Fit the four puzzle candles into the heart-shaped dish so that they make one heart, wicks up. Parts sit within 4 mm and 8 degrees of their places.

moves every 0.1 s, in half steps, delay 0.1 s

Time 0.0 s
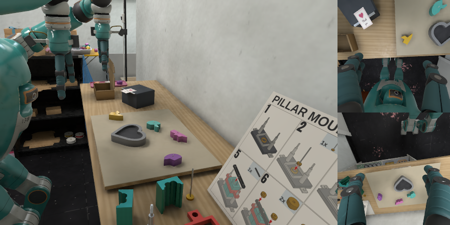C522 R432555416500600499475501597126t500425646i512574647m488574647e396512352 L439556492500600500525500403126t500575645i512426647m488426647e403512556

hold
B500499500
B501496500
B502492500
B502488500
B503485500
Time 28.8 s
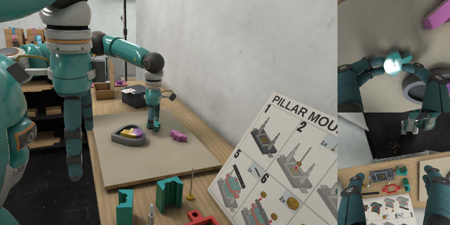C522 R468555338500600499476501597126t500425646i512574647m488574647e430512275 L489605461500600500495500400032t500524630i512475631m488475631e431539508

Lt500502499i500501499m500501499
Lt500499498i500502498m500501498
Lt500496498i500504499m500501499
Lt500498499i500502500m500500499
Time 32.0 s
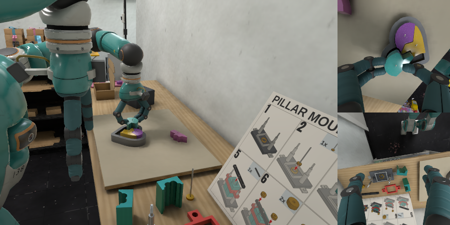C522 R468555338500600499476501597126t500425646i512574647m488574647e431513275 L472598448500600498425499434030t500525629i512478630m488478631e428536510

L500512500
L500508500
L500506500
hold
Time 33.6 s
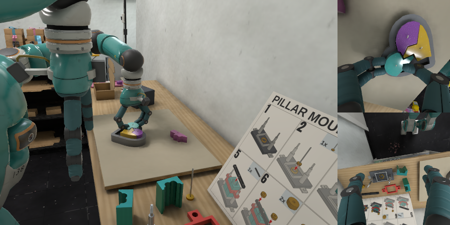C522 R468555338500600499476501597126t500425646i512574647m488574647e431513275 L473602448501600498424499435030t500525630i512478630m488478631e429538510

hold
Lt500496499i500504498m500503499
Lt500499500i500502500m500501500
Lt500501500i500499500m500499500
Lt500502500i500498500m500498500
Lt500503500i500497500m500497500
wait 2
Lt500500499m500498500
L500498500t500499500
L500488500i500499500
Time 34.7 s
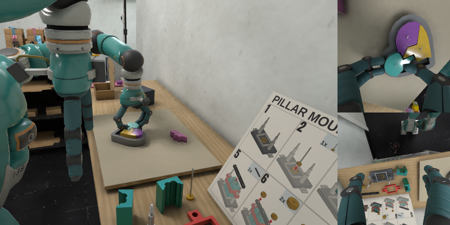C522 R468555338500600499476501597126t500425646i512574647m488574647e431513275 L473602448501600498424499435036t500528630i512475630m488475631e429538510

L500478500
L504472500
L512472498498500500500
L532482496496502504500
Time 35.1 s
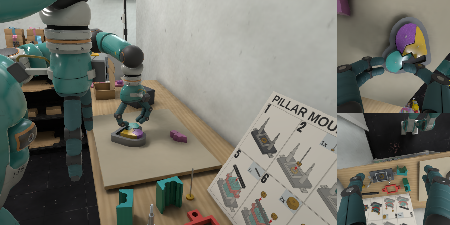C522 R468555338500600499476501597126t500425646i512574647m488574647e431513275 L474597448501600498424499435036t500527630i512474630m488474631e429536509

L552494493496502506500e528500474
L570500489494500508500e539506461
L582500487492500510500e547510449
L584504487492500510500
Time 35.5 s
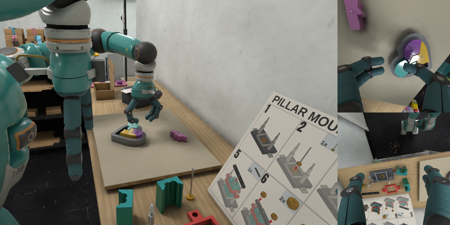C522 R468555338500600499476501597126t500425646i512574647m488574647e430512275 L484595446496600495424494435036t500527630i512474630m488474631e434537504

L588502487492500508500
L584508489492500510500
L578508491494498508500
L558510493496498506500
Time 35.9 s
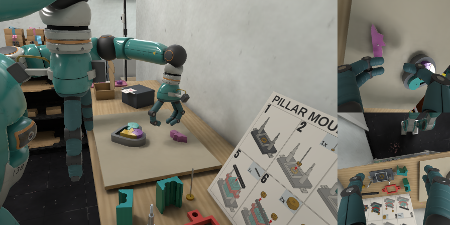C522 R468555338500600499476501597126t500425646i512574647m488574647e430512275 L502596443487598488425483436036t500527630i512474630m488474631e446541489

L536510496496500502500
L518506498498500500500
L508504500
hold
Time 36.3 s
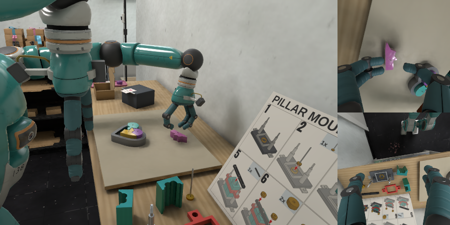C522 R468555338500600499476501597126t500425646i512574647m488574647e430512275 L511598441484598485426478437036t500527630i512474630m488474631e451544478

hold
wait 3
L500502500
L500506500
L500514500502500500500
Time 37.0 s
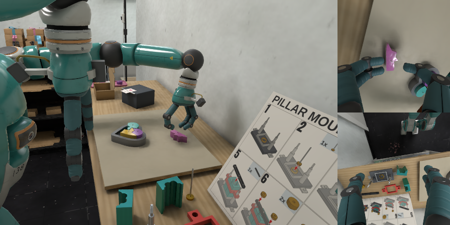C522 R468555338500600499476501597126t500425646i512574647m488574647e430512275 L511599441484598485426479436036t500527630i512474630m488474631e451544478

L500520500
L500522500
L500520500
L500514500
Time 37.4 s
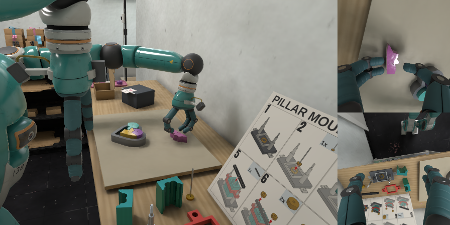C522 R468555338500600499476501597126t500425646i512574647m488574647e430512275 L511602441484598486426479436036t500527630i512474630m488474631e451546478

L500508500
hold
hold
hold
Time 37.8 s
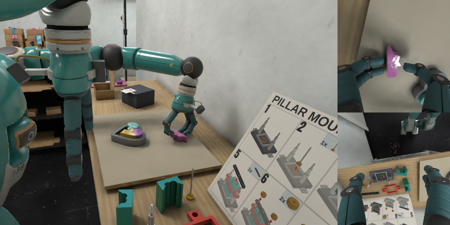C522 R468555338500600499476501597126t500425646i512574647m488574647e430512275 L511604441484598486426479436036t500527630i512474630m488474631e451547478

Lt500495500i500505500m500505500
hold
Lm500505500
Lt500497500i500505500m500505500
Li500505500m500505500
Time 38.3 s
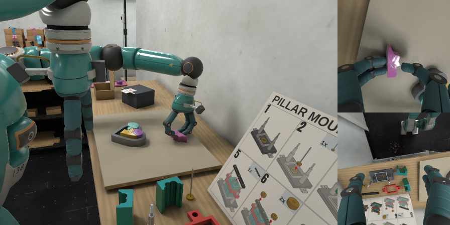C522 R468555338500600499476501597126t500425646i512574647m488574647e430512275 L511604441484598486426479436027t500523630i512478630m488478631e451547478

Lt500498500m500505500
Lt500501499i500500499m500501499
Lt500499498i500501499m500501498
Lt500498498m500501498
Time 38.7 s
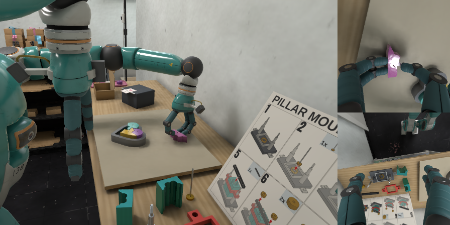C522 R468555338500600499476501597126t500425646i512574647m488574647e430512275 L511604441484598486426479436024t500523630i512481630m488481631e451547478

Lt500496498i500503499m500503499
L498490500t500496499i500504499
L498470500t500495499m500504500
L492452500500490500500t500495498i500505499m500504499
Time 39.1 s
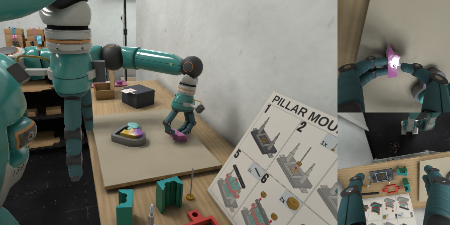C522 R468555338500600499476501597126t500425646i512574647m488574647e430512275 L511601441484598486426479436023t500522629i512481630m488482630e451545478

L482440498500476500500t500494498m500505499
L466448498500458500500
L450470499498436500500i500505498
L438490501498422502500e449480583
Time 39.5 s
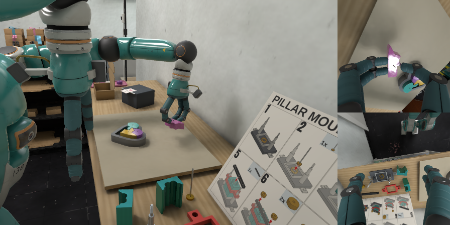C522 R468555338500600499476501597126t500425646i512574647m488574647e430512275 L506591441489598483444480420023t500522630i512482631m488482631e448540485

L432496499498416502500e445478577
L430498497498414502500e445478567
L430498495498412500500e445476559
L430502495498410500500e445474549
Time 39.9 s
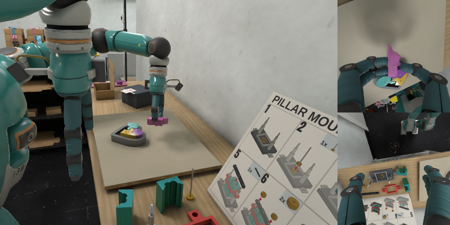C522 R468555338500600499476501597126t500425646i512574647m488574647e431512275 L491591441501598478503478402023t500522630i512482631m488482631e436536502

L430502495498412502500e449470539
L430504495498412502500
L430506495498412500500
L438504495498420500500
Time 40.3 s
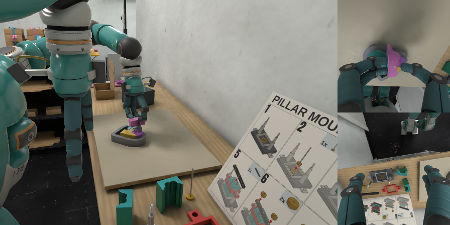C522 R468555338500600499476501597126t500425646i512574647m488574647e430512275 L474591440516597484569477431023t500522630i512482631m488482631e423528512

L448504497498432502500
L464504498498452502500
L480502498500472500500
L490500500500488502500
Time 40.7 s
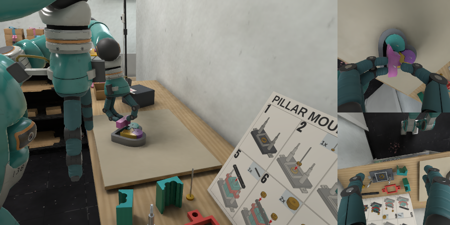C522 R468555338500600499476501597126t500425646i512574647m488574647e430512275 L466592440521597490589477460023t500522630i512482631m488482631e420526513

L496500500500496502500
hold
hold
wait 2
L500502500500500498500
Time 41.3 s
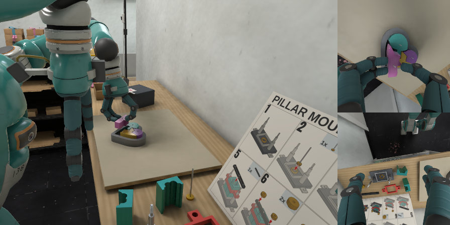C522 R468555338500600499476501597126t500425646i512574647m488574647e430512275 L465592440520597491590478463023t500522630i512482631m488482631e421526512

hold
L500506502498502496500
L500510502498502494500
L498514500e496500504
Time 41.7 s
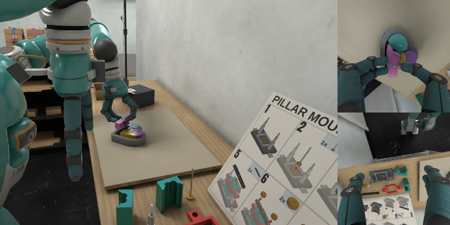C522 R468555338500600499476501597126t500425646i512574647m488574647e430512275 L465593440523597490589475463023t500522630i512482631m488482631e420527513

L500516500498500498500
L502514500500502498500
L502514500500504500500
L502516500
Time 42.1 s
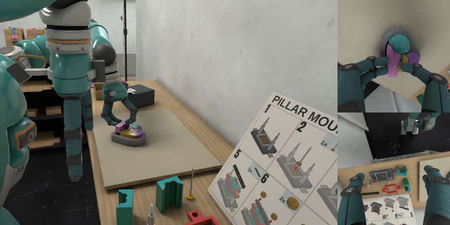C522 R468555338500600499476501597126t500425646i512574647m488574647e430512275 L466597440524596489588474461023t500522630i512482631m488482631e420528514

L502516500
L500512500
L498512500500502500500
L498508500
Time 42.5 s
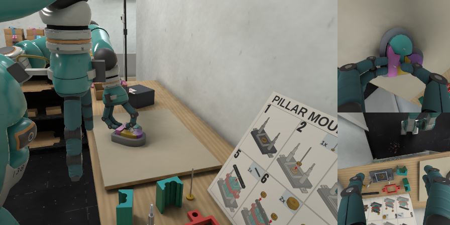C522 R468555338500600499476501597126t500425646i512574647m488574647e430512275 L466600440524596488588474461023t500522630i512482631m488482631e420530514

L500504500
hold
hold
hold
Lt500497499i500503499m500502500
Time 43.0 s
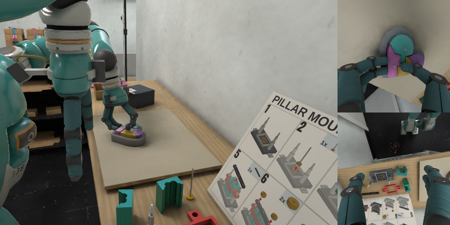C522 R468555338500600499476501597126t500425646i512574647m488574647e430512275 L466600440524596488588473460023t500522630i512482631m488482631e420530514

Lt500500501i500501500m500501500
Lt500502500i500498500m500498500
Lt500503500i500497500m500497500
Lt500505501i500495500m500495500
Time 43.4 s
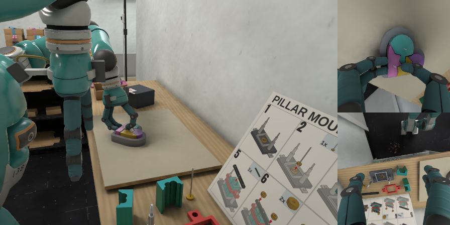C522 R468555338500600499476501597126t500425646i512574647m488574647e430512275 L466600440524596488588473460025t500523630i512481631m488481632e420530514

Lt500504501
Lt500504501
Lt500503500
hold
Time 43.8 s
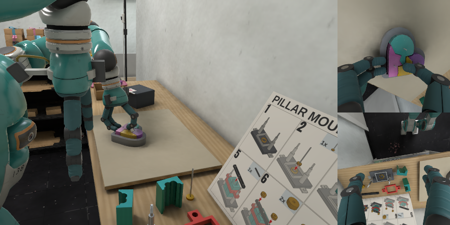C522 R468555338500600499476501597126t500425646i512574647m488574647e430512275 L466600440524596488588473460033t500527630i512477631m488477631e420530514

hold
L500496500t500499500
L500486500t500498500m500499500
L496466500m500498500
L490444504502500502500t500498500
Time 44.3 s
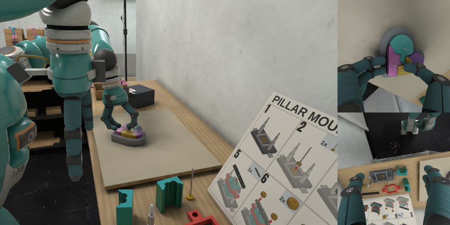C522 R468555338500600499476501597126t500425646i512574647m488574647e430512275 L466599440524596488588474460033t500527630i512477631m488477631e420529514

L476430514504500508500m500499500
L454424525506500516500m500500499e462458507
L434432535510500522500
L423446541512500526500
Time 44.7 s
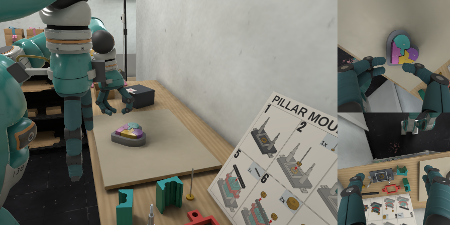C522 R468555338500600499476501597126t500425646i512574647m488574647e430512275 L460585443518598491589480460032t500526630i512477631m488476631e414522515

L429468539510500524500
L446486531508500520500
L466498518506500512500
L486502508504500506500
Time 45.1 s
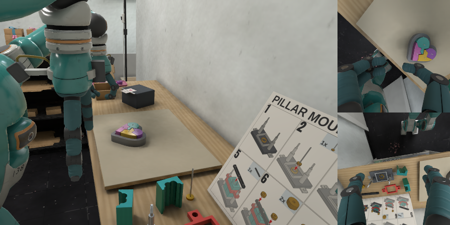C522 R468555338500600499476501597126t500425646i512574647m488574647e430512275 L444577452501600499591499459032t500525630i512477631m488476631e406519518

L496500502
hold
hold
hold
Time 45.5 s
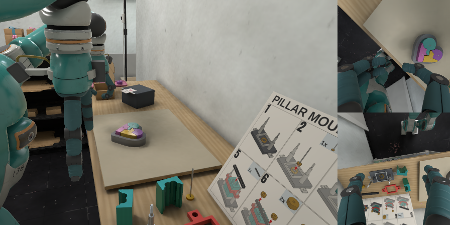C522 R468555338500600499476501597126t500425646i512574647m488574647e430512275 L443577453499600500591501459032t500525630i512477631m488476631e406519518

hold
hold
hold
hold
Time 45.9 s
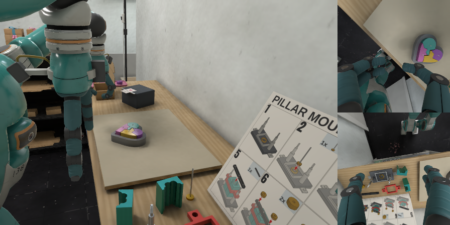C522 R468555338500600499476501597126t500425646i512574647m488574647e430512275 L443577453499600500591501459032t500525630i512477631m488476631e406519518

hold
hold
hold
hold
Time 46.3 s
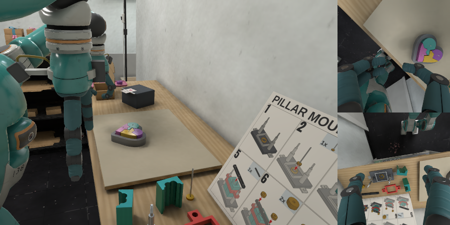C522 R468555338500600499476501597126t500425646i512574647m488574647e430512275 L443577453499600500591501459032t500525630i512477631m488476631e406519518

done
